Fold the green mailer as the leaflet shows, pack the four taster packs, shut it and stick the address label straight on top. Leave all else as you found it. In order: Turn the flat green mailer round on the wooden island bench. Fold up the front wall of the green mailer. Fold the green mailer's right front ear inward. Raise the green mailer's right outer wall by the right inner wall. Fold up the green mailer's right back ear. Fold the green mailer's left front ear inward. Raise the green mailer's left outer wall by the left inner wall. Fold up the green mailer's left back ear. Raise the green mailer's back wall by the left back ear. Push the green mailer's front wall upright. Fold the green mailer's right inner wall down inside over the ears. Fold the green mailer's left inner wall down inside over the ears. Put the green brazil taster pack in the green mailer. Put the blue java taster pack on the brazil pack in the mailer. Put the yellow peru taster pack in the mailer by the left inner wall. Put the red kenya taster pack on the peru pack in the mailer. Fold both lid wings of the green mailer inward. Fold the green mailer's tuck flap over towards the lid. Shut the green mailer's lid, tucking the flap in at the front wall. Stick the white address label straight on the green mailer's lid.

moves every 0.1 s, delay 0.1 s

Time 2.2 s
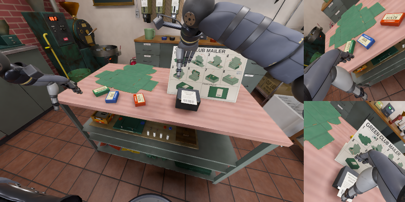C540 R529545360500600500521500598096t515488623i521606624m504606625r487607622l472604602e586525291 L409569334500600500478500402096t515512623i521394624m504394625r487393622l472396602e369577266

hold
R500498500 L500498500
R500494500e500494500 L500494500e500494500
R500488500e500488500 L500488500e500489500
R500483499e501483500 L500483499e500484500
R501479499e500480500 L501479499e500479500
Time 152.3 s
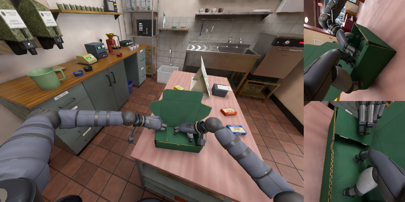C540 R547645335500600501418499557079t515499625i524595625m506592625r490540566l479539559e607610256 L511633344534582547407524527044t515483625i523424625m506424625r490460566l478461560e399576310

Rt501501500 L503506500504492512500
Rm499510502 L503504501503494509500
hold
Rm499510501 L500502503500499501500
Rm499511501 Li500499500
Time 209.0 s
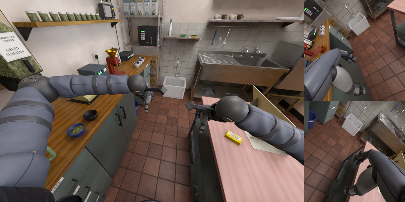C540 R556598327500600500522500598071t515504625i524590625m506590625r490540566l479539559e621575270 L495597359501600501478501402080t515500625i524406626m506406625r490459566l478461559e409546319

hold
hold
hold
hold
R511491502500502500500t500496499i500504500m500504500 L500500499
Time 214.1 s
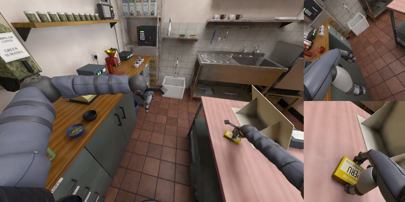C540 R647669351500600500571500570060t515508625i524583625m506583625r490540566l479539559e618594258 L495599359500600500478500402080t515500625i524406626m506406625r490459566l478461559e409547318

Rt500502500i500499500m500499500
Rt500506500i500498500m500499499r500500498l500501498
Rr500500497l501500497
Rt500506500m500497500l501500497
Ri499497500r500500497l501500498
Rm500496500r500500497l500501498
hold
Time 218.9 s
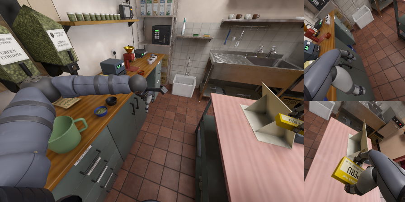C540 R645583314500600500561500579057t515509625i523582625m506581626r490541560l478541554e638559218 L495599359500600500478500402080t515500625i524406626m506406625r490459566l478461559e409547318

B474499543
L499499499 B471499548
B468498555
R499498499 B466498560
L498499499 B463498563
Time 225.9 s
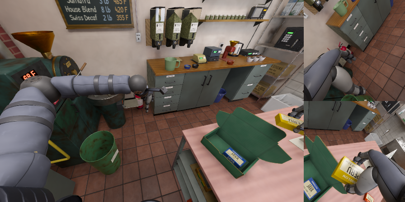C540 R645583314500600500561500579057t516509625i524582625m506581626r490542559l478541554e638559218 L495599359500600500478500402080t515500625i524406626m506406625r490459566l478461559e409547318

B512500485
B506500486
B502500492
B501500498
B502500500
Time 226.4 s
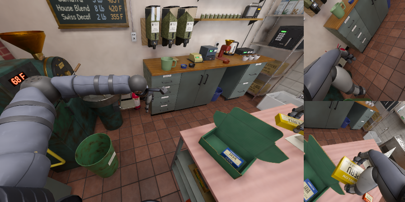C540 R644584314500600500561500579057t516509625i524582625m506581626r490542559l478541554e638559216 L495599359500600500478500402080t515500625i524406626m506406625r490459566l478461559e409547316

B503500498
B505500496
B506500493
B507500491
B508500490
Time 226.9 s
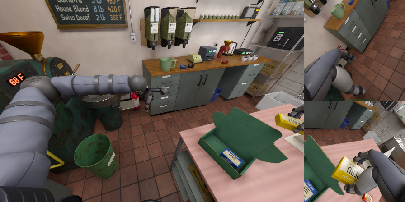C540 R645583314500600500561500579057t516509625i524582625m506581626r490542559l478541554e638559217 L495599359500600500478500402080t515500625i524406626m506406625r490459566l478461559e409547317

B508500490
B508500489
B509500489
B510500488
B511500487
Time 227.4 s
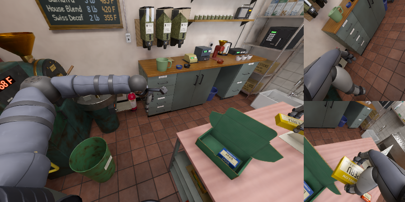C540 R645583314500600500561500579057t516509625i524582625m506581626r490542559l478541554e638559218 L495599359500600500478500402080t515500625i524406626m506406625r490459566l478461559e409547318

B511500487
B511500487
B511500486
B511500486
B511500486
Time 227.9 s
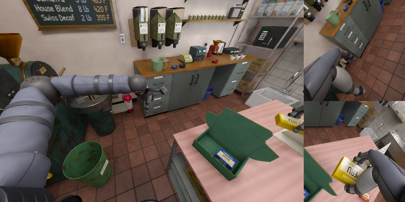C540 R645583314500600500561500579057t516509625i524582625m506581626r490542559l478541554e638559218 L495599359500600500478500402080t515500625i524406626m506406625r490459566l478461559e409547318

B510500487
Rt499506500i499497500 B510500487
B510499488
B509499489
B508500490
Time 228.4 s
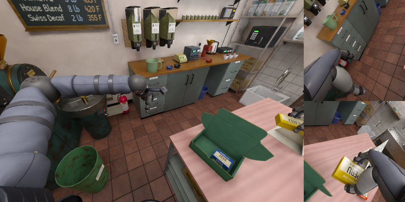C540 R645583314500600500561500579057t515509625i524582626m506582626r490542559l478541554e638559218 L495599359500600500478500402080t515500625i524406626m506406625r490459566l478461559e409547318

B508500492
B508500492
B506500493
B505500494
B504500496
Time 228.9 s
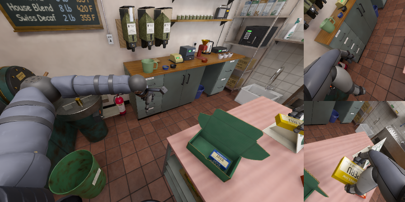C540 R645583314500600500561500579057t515509625i524582626m506582626r490542559l478541554e638559217 L495599359500600500478500402080t515500625i524406626m506406625r490459566l478461559e409547317

Rt501506500 B504500497
hold
B501500500
hold
B501500500
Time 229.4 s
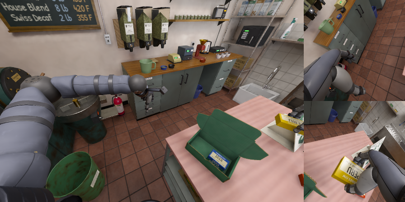C540 R645583314500600500561500579057t515509625i524582626m506581626r490542559l478541554e638559217 L495599359500600500478500402080t515500625i524406626m506406625r490459566l478461559e409547317

B502500499
B503500498
B504500496
B504500495
B505500494
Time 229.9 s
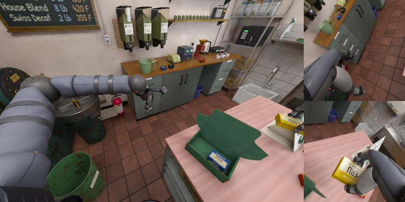C540 R645583314500600500561500579057t515509625i524582626m506581626r490542559l478541554e638559218 L495599359500600500478500402080t515500625i524406626m506406625r490459566l478461559e409547318

B505500494
B505500494
B505500494
B505500495
B504500496
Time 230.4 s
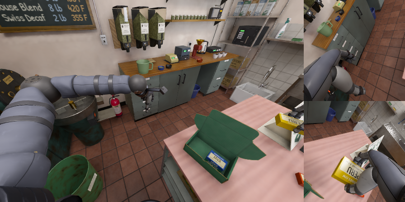C540 R645583314500600500561500579057t515509625i524582626m506581626r490542559l478541554e638559218 L495599359500600500478500402080t515500625i524406626m506406625r490459566l478461559e409547318

B503500496
B503500497
hold
hold
B500500499
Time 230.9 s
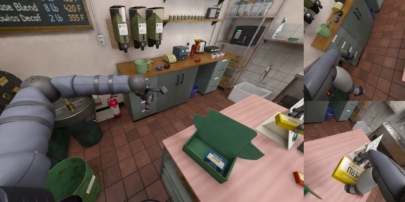C540 R645583314500600500561500579057t515509625i524582626m506581626r490542559l478541554e638559218 L495599359500600500478500402080t515500625i524406626m506406625r490459566l478461559e409547318

B500500497
B500500494
B500500491
B500500488
B500500486
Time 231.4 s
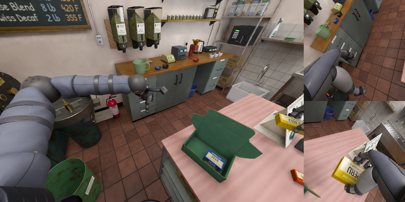C540 R645583314500600500561500579057t515509625i524582626m506581626r490542559l478541554e638559218 L495599359500600500478500402080t515500625i524406626m506406625r490459566l478461559e409547318

B500500485
B500500484
B500500484
B500500484
B500500485
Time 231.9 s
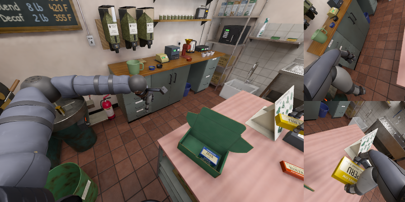C540 R645583314500600500561500579057t515509625i524582626m506581626r490542559l478541554e638559218 L495599359500600500478500402080t515500625i524406626m506406625r490459566l478461559e409547318

B500500487
B500500489
B501500492
B501500495
hold
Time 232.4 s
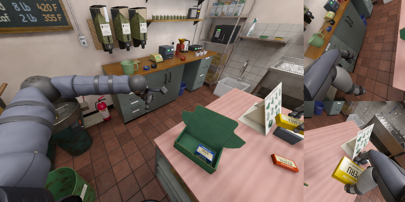C540 R645583314500600500561500579057t515509625i524582626m506581626r490542559l478541554e638559218 L495599359500600500478500402080t515500625i524406626m506406625r490459566l478461559e409547318

hold
hold
R493487501
R485475503
R473469504
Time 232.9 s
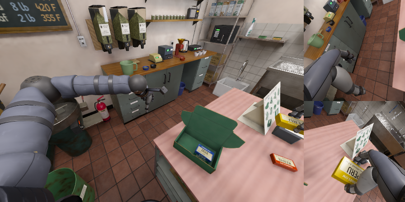C540 R644581315500600500561500579057t515509625i524582626m506581626r490542559l478541554e638559219 L495599359500600500478500402080t515500625i524406626m506406625r490459566l478461559e409547318

R462470502
R453478498500501500500
R449488494
R448495492
R447498491
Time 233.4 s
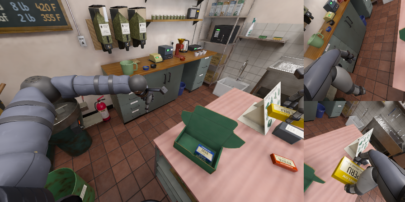C540 R623569314500600501562499579057t515509625i524582626m506581626r490542559l478541554e638559229 L495599359500600500478500402080t515500625i524406626m506406625r490459566l478461559e409547318

R447500492499501500500e496496526
R447500494e495487528
R446500500e492480532 Le500500500
R447500508e488477538
R453500521500501501500e483474542
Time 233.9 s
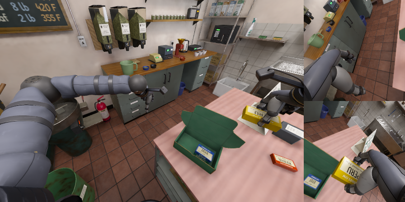C540 R594569311501600500563499578057t515509625i524582626m506581626r490542559l478541554e635555244 L495599359500600500478500402080t515500625i524406626m506406625r490459566l478461559e409547318

R459501532e479471541
R465504539e477472537
R471510541500501500500e476473532
R477523536e480486526
R482537527e486504521
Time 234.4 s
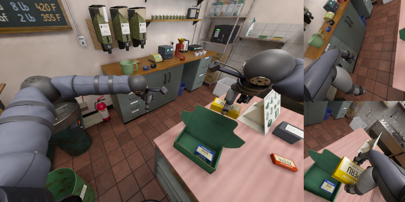C540 R573571327500600500564500577057t515509625i524582626m506581626r490542559l478541554e623540265 L495599359500600500478500402080t515500625i524406626m506406625r490459566l478461559e409547318

R487547516e493518515
R492552508e497525510
R494554503e498525507
R494553501
R494552500
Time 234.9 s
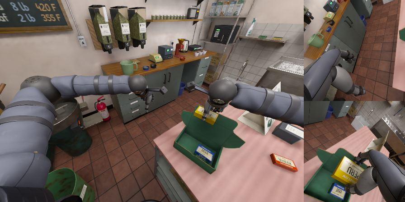C540 R566595336500600500564500577057t515509625i524582626m506581626r490542559l478541554e618548273 L495599359500600500478500402080t515500625i524406626m506406625r490459566l478461559e409547318

R494553501
R494553502
R495553501
R495553501
R494552501
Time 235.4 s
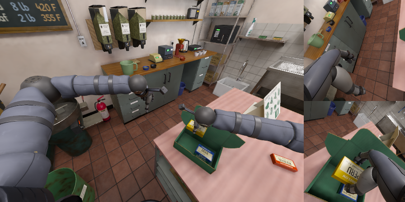C540 R563624336500600500564500577057t515509625i524582626m506581626r490542559l478541554e616563276 L495599359500600500478500402080t515500625i524406626m506406625r490459566l478461559e409547318

R495550501500501500500
R497549501e490524503
R498547500e490520503
R499544500
R500538499
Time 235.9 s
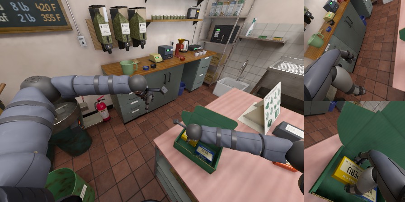C540 R561652337500600500565500576057t515509625i524582626m506581626r490542559l478541554e610577278 L495599359500600500478500402080t515500625i524406626m506406625r490459566l478461559e409547318

R500533499
R500526500
R500519500
R500509500e497503501
Re500498501
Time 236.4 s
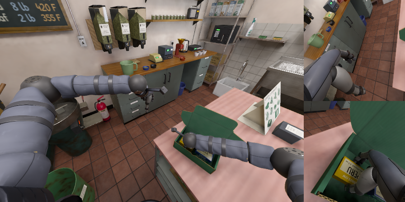C540 R561668337500600500565500576057t515509625i524582626m506581626r490542559l478541554e606586278 L495599359500600500478500402080t515500625i524406626m506406625r490459566l478461559e409547318

Rt499506500i500498500
hold
Rt499504500m500498500
Rt500501500i500499500m500499500
Rt500499500i500501500m500501500
Rt500498500i500502500m500502500
Rt500497500i500504500m500504500
Rt500496500i500505500m500504500
Rt500496500i500506500m500507500r500499503l500500502
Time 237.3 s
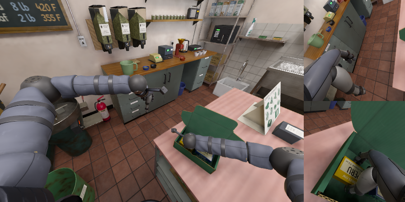C540 R561669337500600500565500576062t515507625i524584626m506584626r490542559l478541554e606586278 L495599359500600500478500402080t515500625i524406626m506406625r490459566l478461559e409547318

R500500500t500498500m500505500r500498503
Rr500498504
Rr500499503l500500502
hold
Rr500500502l500500502
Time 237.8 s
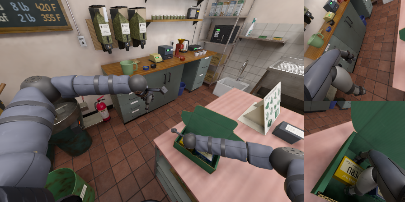C540 R561669337500600500565500576071t515504625i524590626m506590626r490540564l478541557e606586278 L495599359500600500478500402080t515500625i524406626m506406625r490459566l478461559e409547318

hold
R500498500t500496500i500504500m500504500r500501502l500499501
R500486500l501498502
R500472500
R500461500e510479501
R500455500i500501500e510476501
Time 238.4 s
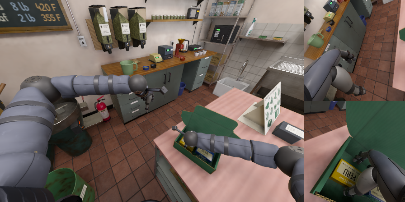C540 R561661337500600500565500576079t515500625i524594626m506594626r490541566l479539560e608583278 L495599359500600500478500402080t515500625i524406626m506406625r490459566l478461559e409547318

R502451499e511475499
R503450499e511474498
R506449499e512473496
R508447499499499499500e511473495
R509447498e512472493
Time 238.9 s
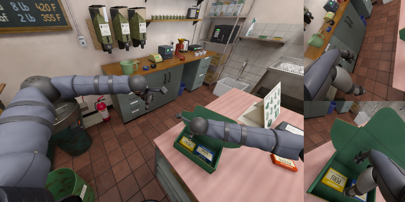C540 R563634337500600500565500576080t515499625i524594626m506594626r490541567l479539560e614570277 L495599359500600500478500402080t515500625i524406626m506406625r490459566l478461559e409547318

R509447498e510473493
R509447498e508474493
R509447498499499499500e507474493 Le500500500
R509447498e505473493
R509447498
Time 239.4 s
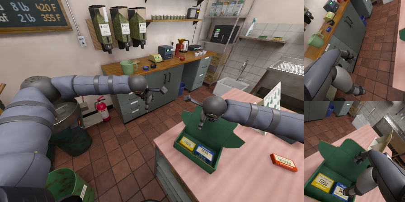C540 R568605335502600499563499577080t515499625i524594626m506594626r490541567l479539560e619555273 L495599359500600500478500402080t515500625i524406626m506406625r490459566l478461559e409547318

R509446498
R510447497499499499500
R515450493
R522455488499499498500e508478482
R530466480498498497500
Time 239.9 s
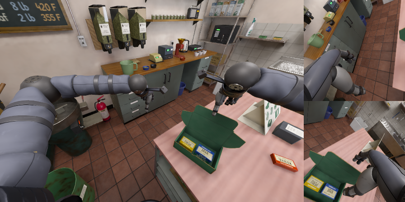C540 R575577333503600498563499578080t515499625i524594626m506594626r490541567l479539560e622543268 L495599359500600500478500402080t515500625i524406626m506406625r490459566l478461559e409547318

R537477473497497496500
R541488469497497496500
R542496469497497496500
R544500470497497496500
R545500473497497496500
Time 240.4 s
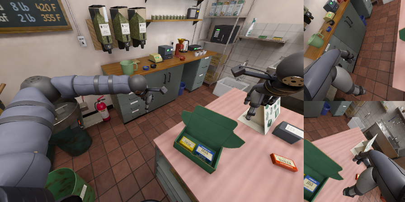C540 R596569318510599494558499581080t515499625i524594626m506594626r490541567l479539560e632541249 L495599359500600500478500402080t515500625i524406626m506406625r490459566l478461559e409547318

R548500479497497496500
R551500485497497496500
R552500492498498496500
R553501498498498497500e503505474
R553500502498498497500
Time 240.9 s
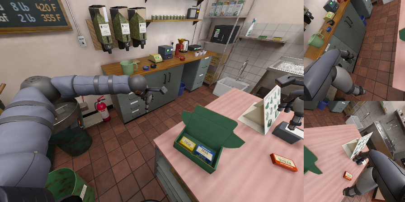C540 R623569310517598490554499584080t515499625i524594626m506594626r490541567l479539560e638547228 L495599359500600500478500402080t515500625i524406626m506406625r490459566l478461559e409547318

R553500504498498497500
R553500504499498497500
R554500504499498497500
R554500504499498497500
R553501504499498497500
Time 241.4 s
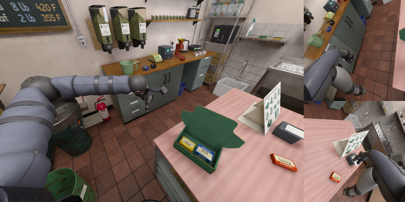C540 R652569312522597487551500586080t515499625i524594626m506594626r490541567l479539560e638549222 L495599359500600500478500402080t515500625i524406626m506406625r490459566l478461559e409547318

R552505504499498497500
R550511504498498497500
R543523503499499497500
R534536502499499497500
R523546501
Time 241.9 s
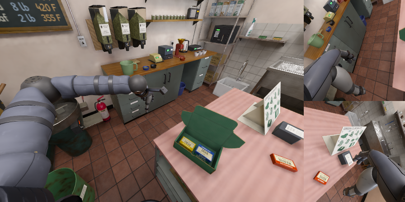C540 R679576313527595485548500588080t515499625i524594626m506594626r490541567l479539560e638551224 L495599359500600500478500402080t515500625i524406626m506406625r490459566l478461559e409547318

R514551500e500507494
R509553499500499499500e499507494
R507553498e500507496
R507554498
R508553499
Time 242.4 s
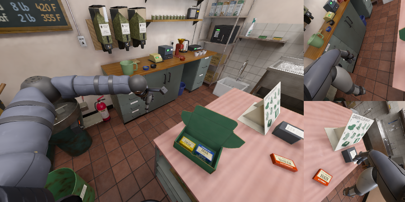C540 R686604313528595485547500588080t515499625i524594626m506594626r490541567l479539560e638555222 L495599359500600500478500402080t515500625i524406626m506406625r490459566l478461559e409547318

R508554499500500499500
R507553499
R507553498500499499500
R507553498
R508553498e497514519
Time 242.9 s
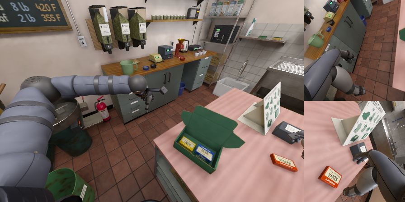C540 R690633312530594484546500589080t515499625i524594626m506594626r490541567l479539560e638561227 L495599359500600500478500402080t515500625i524406626m506406625r490459566l478461559e409547318

R508551499500500499500
R507543500
R505534499
R503519499
hold
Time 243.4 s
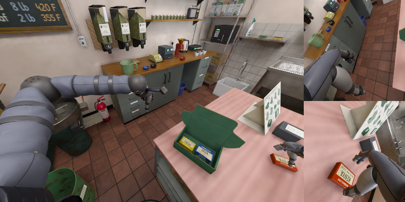C540 R694656312530594484546500589080t515499625i524594626m506594626r490541567l479539560e635570236 L495599359500600500478500402080t515500625i524406626m506406625r490459566l478461559e409547318

hold
hold
hold
hold
R502508499
R504516497t500504500i500498500m500497499r500500498l500500498
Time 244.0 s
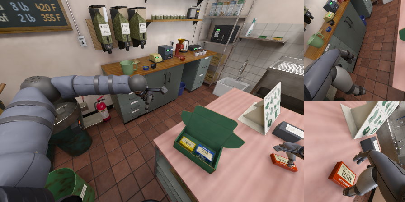C540 R694657312530594484546500589080t515499625i524594626m506594626r490541567l479539560e635571237 L495599359500600500478500402080t515500625i524406626m506406625r490459566l478461559e409547318

R506521497t500502500m500497500r500500499l501500500
R507521497i500499500m500499500l501500500
R507520497t500505500i500497500m500497500r500500498l500500499
R506517497t500501500i499500500m500499500r500500501l500500501
R503510498t500504500i500498500m500497500r500500499l500500499
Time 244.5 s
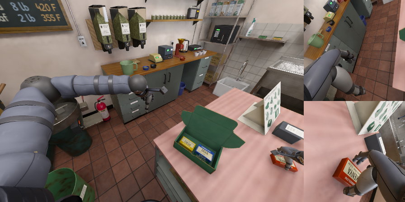C540 R697667310530594484546500589074t515503625i524592626m506591625r490540565l479539559e632578243 L495599359500600500478500402080t515500625i524406626m506406625r490459566l478461559e409547318

R501503499t500498500i500500499m500501500r500500501l500500501
Ri500499500
R500500499i500501500
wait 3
R500500499
hold
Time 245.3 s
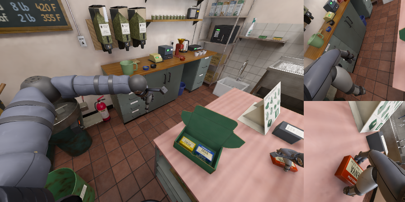C540 R698670310530594484546500589073t515503625i524591625m506591625r490540566l479539559e631580244 L495599359500600500478500402080t515500625i524406626m506406625r490459566l478461559e409547318

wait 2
Rt500503500i500495500m500495500
hold
Ri500495500m500495500
Rt500503500i500495500m500495500
Ri500495500m500495500
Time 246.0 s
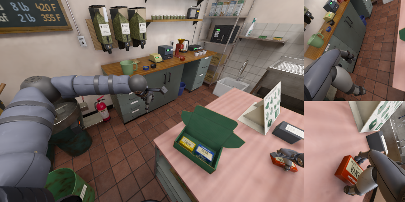C540 R698670310530594484546500589065t515505625i524586625m506586625r490540566l479539559e631580244 L495599359500600500478500402080t515500625i524406626m506406625r490459566l478461559e409547318

Rt500503500i500495500m500495500
Rt500503500i500495500m500495500
Rt500499500i500499500m500499500
Rt500504500i500499500m500499500r500500499l500500499
Rt500506500r500500497l501500497
Ri500498500m500498500
Ri500497500m500497500r500500497l501501497
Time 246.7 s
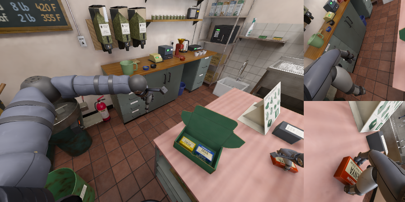C540 R698670310530594484546500589059t515507625i524581625m506581625r490540565l479539558e631580244 L495599359500600500478500402080t515500625i524406626m506406625r490459566l478461559e409547318

Rt500505500m500496499r500500497
Ri500497500l500501498
Rt500506500r500501498
R500493500
R500481500
R500468500e510474486
